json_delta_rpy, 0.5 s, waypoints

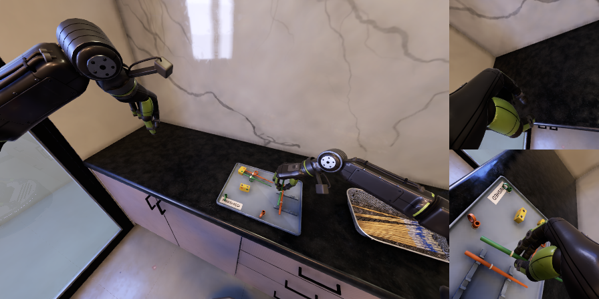R 474 -285 98, 9 -6 -99, 50 87 0, 3, tips 15 37 124, 24 56 125, 6 55 126, -10 42 56, -22 42 51. L 514 156 384, 0 0 -100, -100 0 0, 9, tips 15 -30 124, 16 -64 125, 6 -44 75, -10 -40 66, -22 -39 59. Base. Camera 109 -10 605, 78 -8 -62, -10 -100 0

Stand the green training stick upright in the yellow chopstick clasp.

{"right": {"position": {"x": 40.4, "y": 87.4, "z": 58.2}, "rotation": {"roll": -17.5, "pitch": -28.9, "yaw": 3.9}, "grip": 0.00, "thumb": {"thumb_x": 1.1, "thumb_y": 11.2, "thumb_z": -3.5}, "index": {"index_x": -1.3, "index_y": -5.8, "index_z": -2.0}, "middle": {"middle_x": -0.3, "middle_y": -5.8, "middle_z": -2.5}, "ring": {"ring_x": -0.2, "ring_y": 0.2, "ring_z": -0.2}, "little": {"little_x": 0.4, "little_y": 0.0, "little_z": -0.2}}, "left": {"position": {"x": 0.3, "y": 0.2, "z": -0.1}, "rotation": {"roll": -0.1, "pitch": 0.0, "yaw": 0.0}, "grip": 0.09, "index": {"index_x": -0.2, "index_y": -0.6, "index_z": 0.1}, "middle": {"middle_x": -0.1, "middle_y": 0.1, "middle_z": 0.0}, "ring": {"ring_x": 0.0, "ring_y": 0.0, "ring_z": -0.7}, "little": {"little_x": 0.1, "little_y": 0.0, "little_z": -0.1}}}
